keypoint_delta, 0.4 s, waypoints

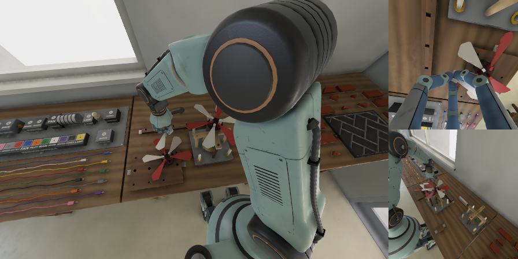R -139 544 318, -2 100 -1, -17 -1 -99, 3, tips 0 -8 146, 9 4 147, -9 4 147. Base. Camera 671, 0 86 51, 100 0 0

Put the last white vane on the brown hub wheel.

R505506418488499503510500514t500504498i485498492m514497493
